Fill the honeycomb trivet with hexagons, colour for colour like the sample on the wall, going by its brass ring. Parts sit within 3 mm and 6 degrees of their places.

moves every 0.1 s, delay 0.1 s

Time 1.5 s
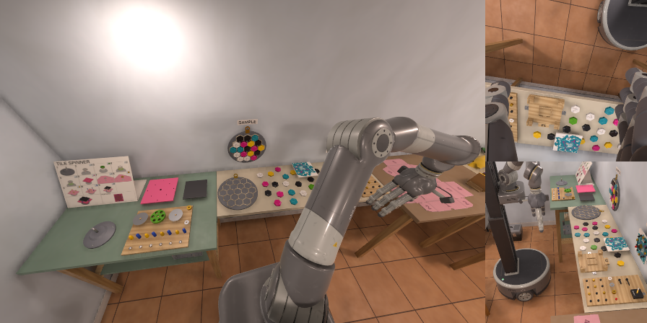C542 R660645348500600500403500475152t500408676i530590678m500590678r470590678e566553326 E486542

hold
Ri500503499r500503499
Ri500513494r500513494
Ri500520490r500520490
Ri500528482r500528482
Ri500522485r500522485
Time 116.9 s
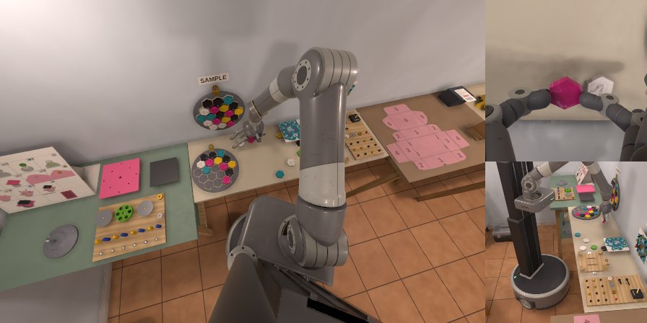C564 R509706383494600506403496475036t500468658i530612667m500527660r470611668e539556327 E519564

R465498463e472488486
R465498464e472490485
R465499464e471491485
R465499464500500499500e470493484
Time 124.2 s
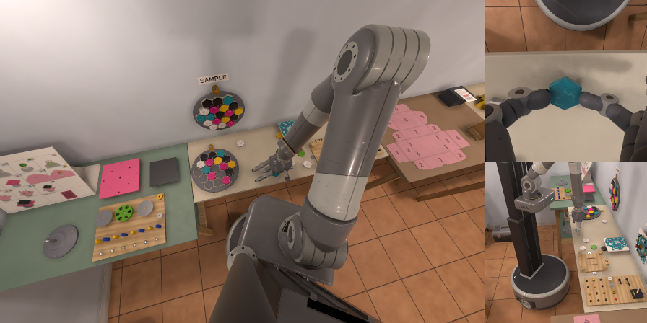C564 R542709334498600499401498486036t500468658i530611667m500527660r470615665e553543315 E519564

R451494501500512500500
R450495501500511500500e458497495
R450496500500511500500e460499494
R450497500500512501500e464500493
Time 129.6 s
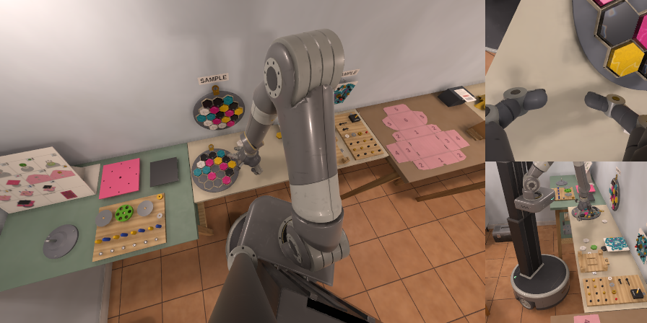C564 R514707342498600502426497567048t500464658i530624657m500535661r470624657e530543313 E519564

R551501504
R552501504500499500500
R552501504
R551501504500499500500
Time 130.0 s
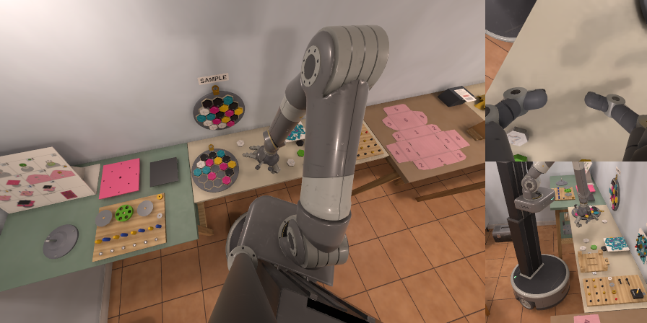C564 R537707344498600502425497566048t500464658i530624657m500535661r470624657e548543316 E519564

R552502504
R552502504500499499500
R551502505500499499500e533504498
R551503504500499500500e534506497
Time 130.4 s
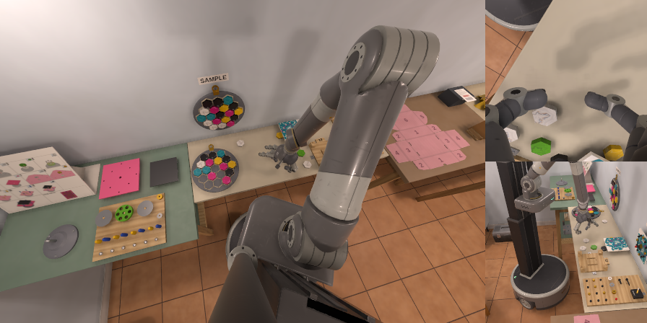C564 R560708346498600502423497564048t500464658i530624657m500535661r470624657e565545315 E519564

R552504504500499500500e536507495
R552505504500499499500
R550505504500499499500
R542506504500499500500
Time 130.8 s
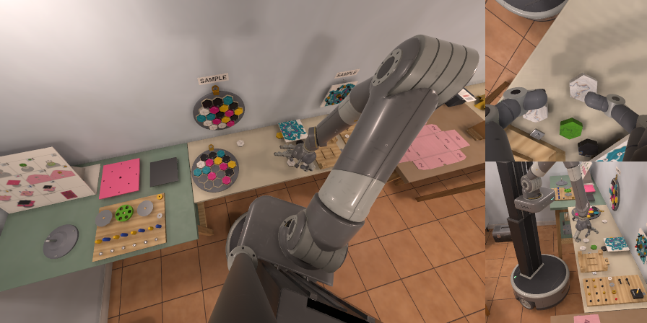C564 R583710348498600502422497563048t500464658i530624657m500535661r470624657e581549313 E519564

R533507503500499500500
R521507502
R510506501
R504503500
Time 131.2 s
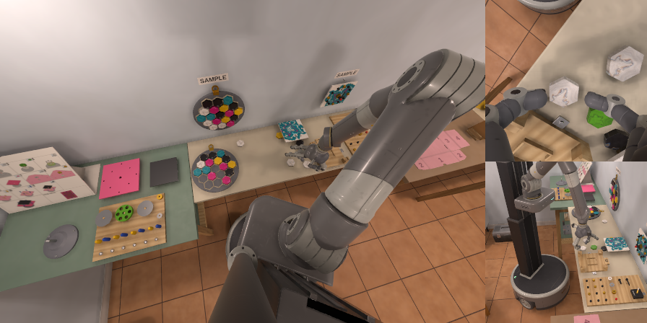C564 R596713349497600501421497562048t500464658i530624657m500535661r470624657e589553312 E519564

R501501500
R500500500
R499500500500499500500
hold
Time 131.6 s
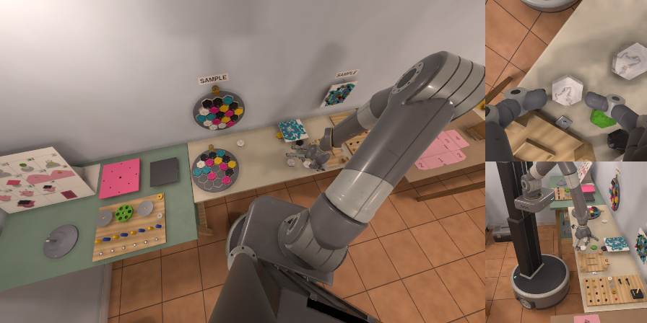C564 R597714349498600501421497562048t500464658i530624657m500535661r470624657e590553312 E519564

hold
R500505501t500503500m500496500
R499509503500501499500t500504500
R499507503
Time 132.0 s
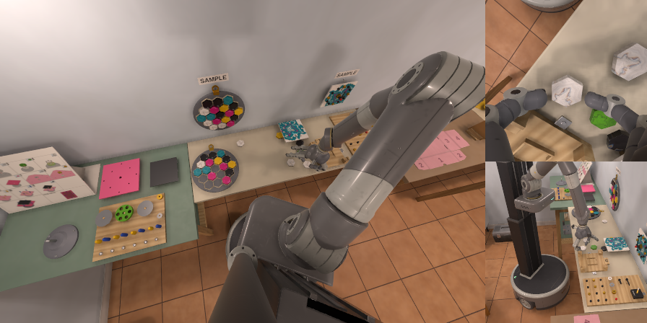C564 R596715349498600501421497561046t500464658i530624657m500533661r470624657e589554314 E519564

Rt500503500m500494500
Rt500506500
Rm500494500
Rt500500499m500499499
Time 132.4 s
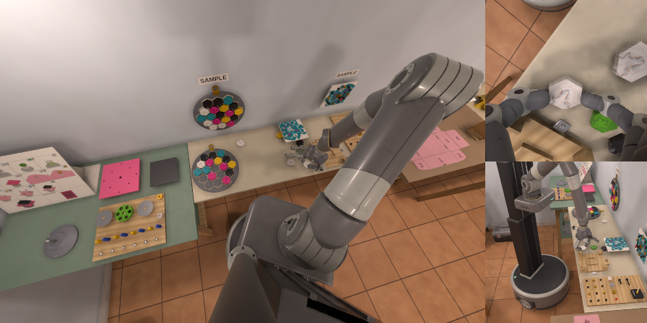C564 R596716350499600501421498562037t500468658i530624657m500528661r470624657e589555315 E519564

R500500500t500501499i500498502m500496498r500497503
Ri500495504r500494505
R500499500t500502499i500494505m500496499r500493506
R500497500i500493505r500492506
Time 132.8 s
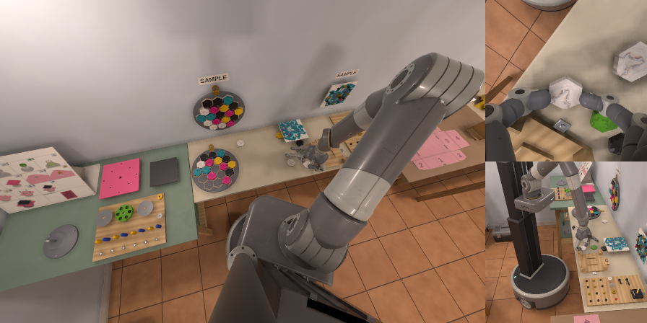C564 R596716350499600501421498562036t500468658i530621659m500527660r470621660e589555314 E519564

R499495500i500495504r500492506
R496491499i500495504
R491488498
R480488497500501500500i500495504r500497502
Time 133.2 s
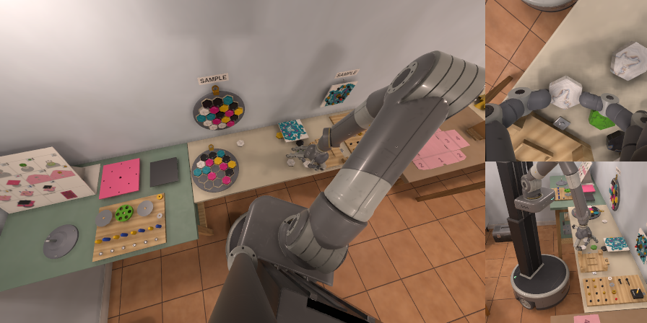C564 R595713350499600502421498562036t500468658i530615664m500527660r470613666e587552312 E519564

R467490495
R456491494500501500500
R449492493500502500500
R447494492
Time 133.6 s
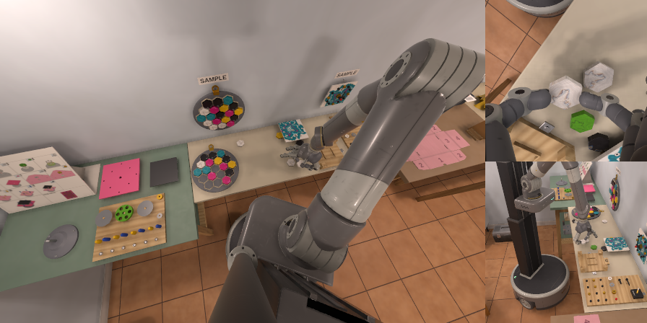C564 R579709347499600502423498563036t500468658i530611667m500527660r470611668e574546313 E519564

R447496492500501501500
R446496492500501501500
R446496492
R446497491500501500500
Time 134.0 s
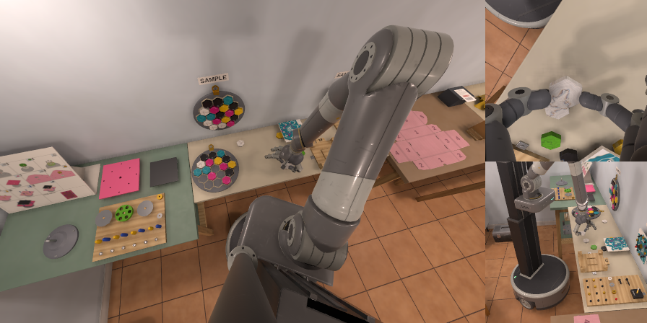C564 R555707344498600502424497565036t500468658i530611668m500527660r470611668e556543314 E519564

R446498491
R446498492500501501500
R446499492
R447499492500501500500
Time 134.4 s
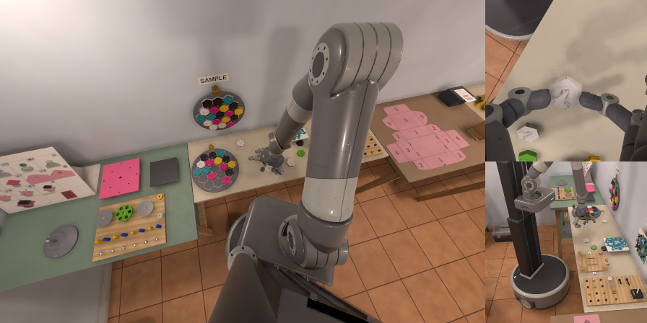C564 R531706340498600502425497566036t500468658i530611668m500527660r470611668e537541313 E519564

R446499492500501500500
R446500492500501501500
R447500492500501501500
R447500492500501500500
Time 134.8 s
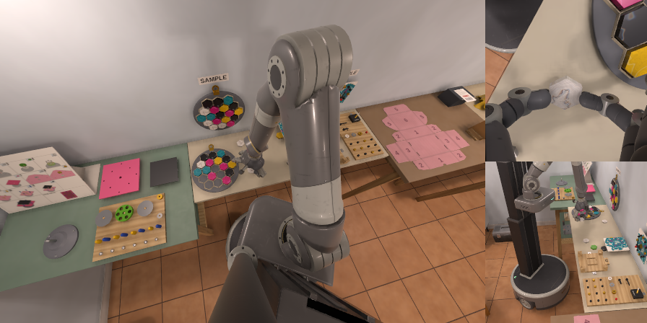C564 R507706337498600502426497568036t500468658i530611668m500527660r470611668e520542308 E519564

R446500492500501500500
R446500492500501501500
R447501492500502501500
R446501492
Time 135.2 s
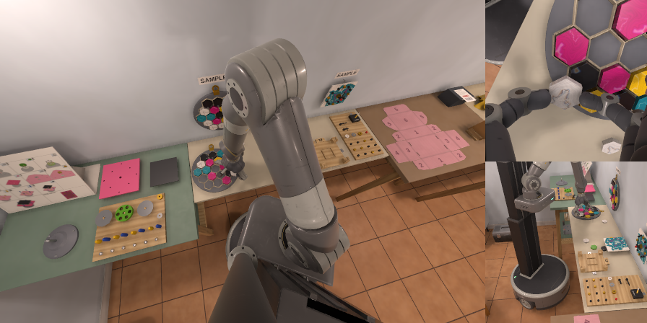C564 R484706333498600502428497569036t500468658i530611668m500527660r470611668e504545302 E519564

R446502492
R447503492500501500500
R448503492e469514483
R455504493500501501500
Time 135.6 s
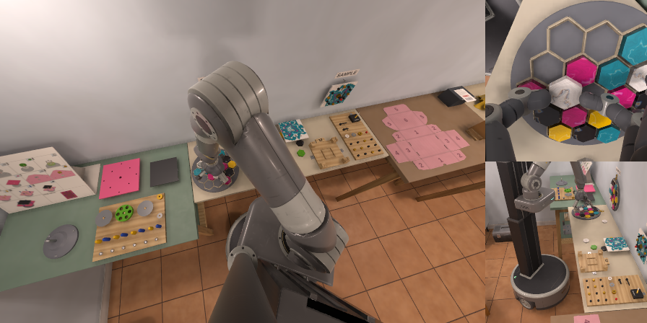C564 R460707329499600502429498571036t500468658i530611668m500527660r470611668e490551295 E519564

R465504495
R478504497500501501500
R488504498
hold
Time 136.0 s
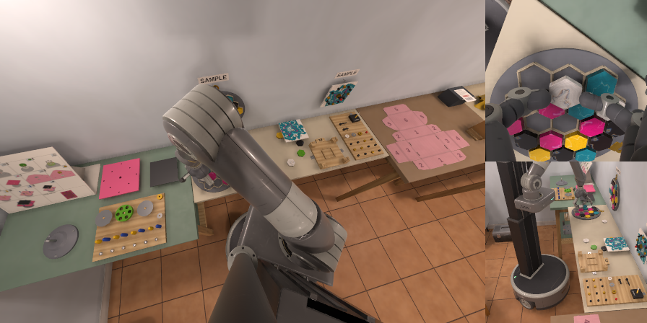C564 R446709327499600502430498572036t500468658i530611668m500527660r470611668e484555292 E519564

R499501500
hold
hold
R501503500501501501500
